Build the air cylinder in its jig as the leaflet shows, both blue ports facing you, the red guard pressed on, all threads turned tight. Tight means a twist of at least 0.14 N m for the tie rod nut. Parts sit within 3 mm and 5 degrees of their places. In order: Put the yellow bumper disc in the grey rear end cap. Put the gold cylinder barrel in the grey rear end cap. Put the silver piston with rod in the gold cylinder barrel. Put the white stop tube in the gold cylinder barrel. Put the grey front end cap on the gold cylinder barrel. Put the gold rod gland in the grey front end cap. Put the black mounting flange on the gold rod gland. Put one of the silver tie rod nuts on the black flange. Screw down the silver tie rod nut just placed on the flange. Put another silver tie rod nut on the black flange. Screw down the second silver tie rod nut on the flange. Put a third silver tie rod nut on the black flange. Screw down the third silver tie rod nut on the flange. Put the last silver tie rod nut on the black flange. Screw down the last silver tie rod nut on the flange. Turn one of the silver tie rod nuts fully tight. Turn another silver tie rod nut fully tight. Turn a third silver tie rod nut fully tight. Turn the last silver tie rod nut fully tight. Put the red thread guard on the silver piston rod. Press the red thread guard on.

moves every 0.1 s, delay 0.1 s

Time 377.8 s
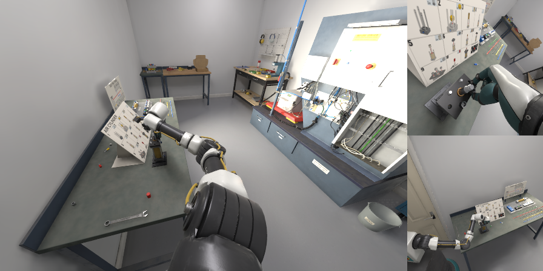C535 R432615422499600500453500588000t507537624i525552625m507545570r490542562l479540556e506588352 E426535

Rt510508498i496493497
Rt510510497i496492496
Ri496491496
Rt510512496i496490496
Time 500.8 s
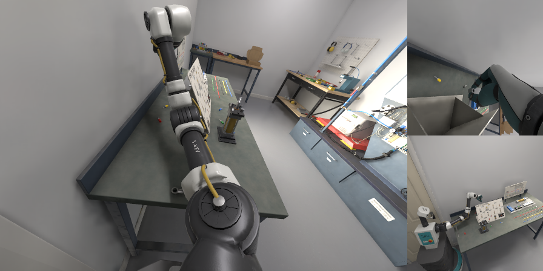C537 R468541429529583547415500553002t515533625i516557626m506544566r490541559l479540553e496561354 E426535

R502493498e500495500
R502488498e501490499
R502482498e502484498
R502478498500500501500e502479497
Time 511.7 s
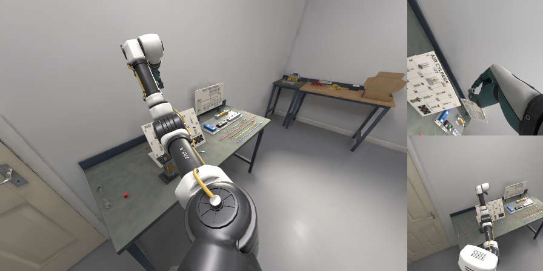C535 R442545435529583547415500552002t515533624i516557626m506544567r490541559l479540553e470559351 E426535

B468467520
B468468520
B468468520
B469468520
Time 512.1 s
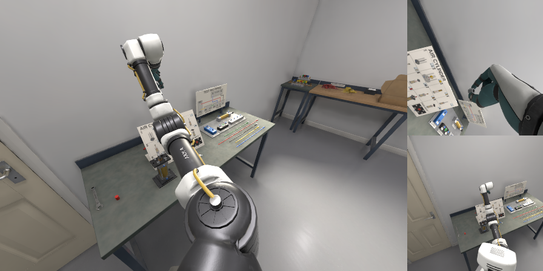C535 R442545435529583547415500552002t515533624i516557626m506544567r490541559l479540553e470559352 E426535

B469468520
B469468520
B468468520
B469469519
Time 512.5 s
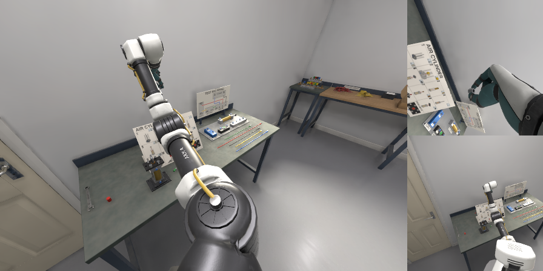C535 R442544435529583547415500552002t515533624i516557626m506544567r490541559l479540553e472559353 E426535

B469469519
B470469519
B470470519
B471471518
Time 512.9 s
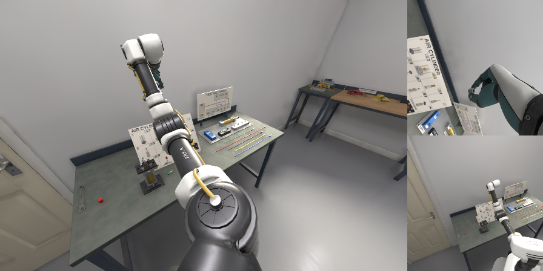C535 R442544435529583547415500552002t515533624i516557626m506544567r490541559l479540553e471559352 E426535

B471471518
B472471518
B472472518
B473473517
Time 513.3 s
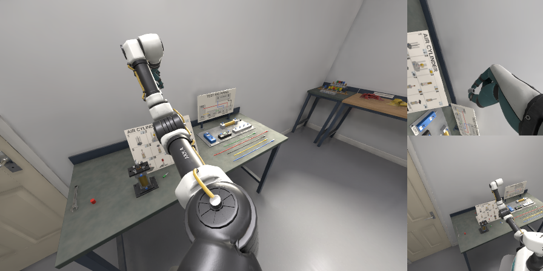C535 R442544435529583547415500552002t515533624i516557626m506544567r490541559l479540553e471559352 E426535

B474474516
B475474516
B476475515
B476477514
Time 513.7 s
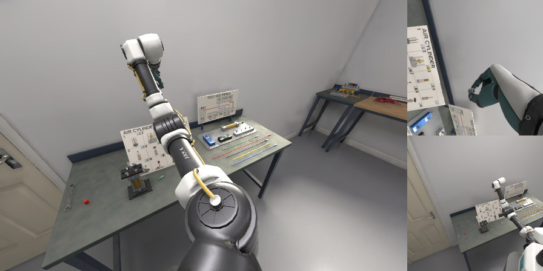C535 R442544435529583547415500552002t515533624i516557626m506544567r490541559l479540553e471559352 E426535

B477478514
B478478514
B479479513
B480480512
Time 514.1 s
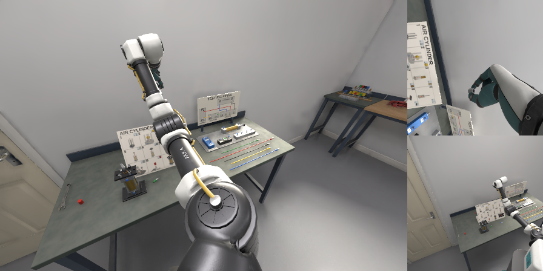C535 R442544435529583547415500552002t515533624i516557626m506544567r490541559l479540553e470559352 E426535

B482482512
B483483511
B484484510
B485485509
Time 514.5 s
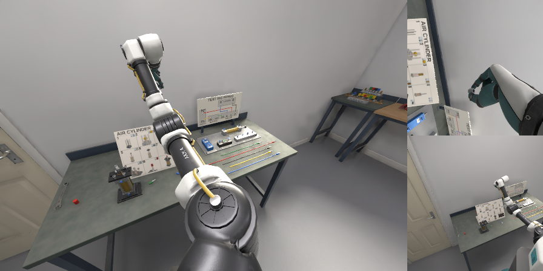C535 R442545435529583547415500552002t515533624i516557626m506544567r490541559l479540553e470559351 E426535

B486486509
B488488508
B489489507
B490490506
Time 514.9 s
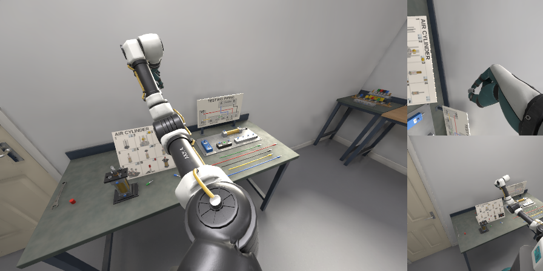C535 R442544435529583547415500552002t515533624i516557626m506544567r490541559l479540553e470559351 E426535

B491491505
B493493504
B494495504
B496496503
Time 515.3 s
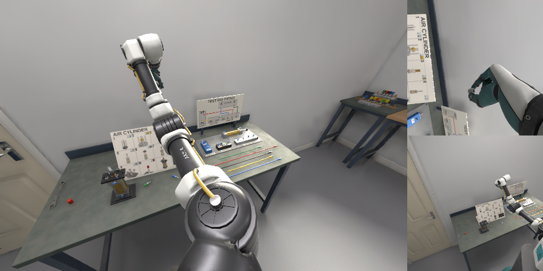C535 R442545435529583547415500552002t515533624i516557626m506544567r490541559l479540553e470559351 E426535

B497497502
hold
hold
hold
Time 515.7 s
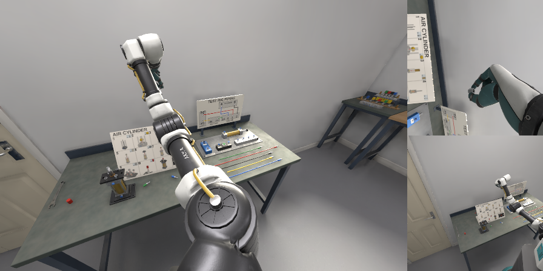C535 R442544435529583547415500552002t515533624i516557626m506544567r490541559l479540553e470559351 E426535

R497502494500498500500
R493508490499495501500
R485517482498490501500
R479524475498486501500
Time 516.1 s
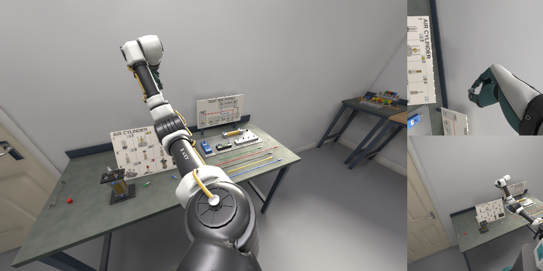C535 R440546434527584548413500549002t515533624i516557626m506544567r490541559l479540553e471562352 E426535

R472530469497482501500t500506499i501494498
R469534467496480502500t500507498i501493497m500500499
R468535467496479502500t500508498i501492497m500501498r500501499l500501499
R467536466496479502500t501510498i502491497r500501498
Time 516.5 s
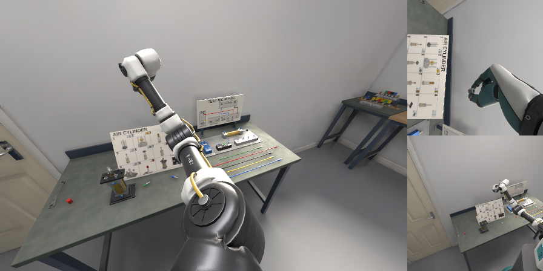C535 R430558423515586550404500529002t514533624i516556625m506544567r490541559l479540553e480573353 E426535

R466536467496479502500t502511497i502490497m500501498l500501498
R466537468496479502500t502512497i502489496m500500498r500501498
R466537470496480501500m500500498
R466537470496480501500
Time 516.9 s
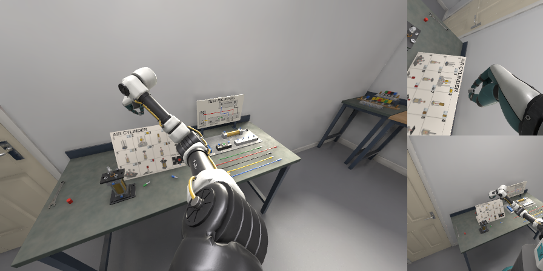C535 R414575409498588547400499497002t514533624i517556625m506545564r490543557l478542551e488582353 E426535

R466537470495479501500t502510497i501491497
R468537469496479501500t501507498i500495498
R470538467496479501500t501506499i500496499m500500501
R473538465496480501500m500500502r500499501l500499501
